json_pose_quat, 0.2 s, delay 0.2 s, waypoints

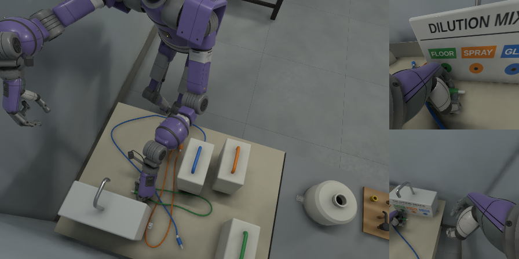R 649 -67 1108, -12 36 -92, 99 2 -12, 31, tips 15 24 124, 24 70 125, 6 70 125, -10 40 66. L 673 255 782, 30 -32 -90, -77 -63 -4, 7, tips 19 -30 107, 18 -61 108, 6 -44 74, -10 -40 66. Base. Camera 743 500 1840, -38 -16 -91, -50 87 5
{"right": {"position": [0.649, -0.067, 1.108], "rotation": [0.175, -0.694, -0.693, -0.086], "gripper": 0.031, "thumb": [0.015, 0.024, 0.124], "index": [0.024, 0.070, 0.125], "middle": [0.006, 0.070, 0.125], "ring": [-0.010, 0.040, 0.066]}, "left": {"position": [0.673, 0.255, 0.782], "rotation": [0.079, 0.879, -0.421, 0.211], "gripper": 0.007, "thumb": [0.019, -0.030, 0.107], "index": [0.018, -0.061, 0.108], "middle": [0.006, -0.044, 0.074], "ring": [-0.010, -0.040, 0.066]}, "base": [0.000, 0.000, 0.000]}

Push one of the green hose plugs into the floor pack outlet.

{"right": {"position": [0.650, -0.066, 1.107], "rotation": [0.175, -0.694, -0.693, -0.085], "thumb": [0.015, 0.023, 0.125]}, "left": {"position": [0.673, 0.256, 0.779], "rotation": [0.082, 0.878, -0.424, 0.207], "gripper": 0.000, "thumb": [0.018, -0.041, 0.101], "index": [0.020, -0.050, 0.102], "middle": [0.006, -0.044, 0.070], "ring": [-0.010, -0.040, 0.062]}}
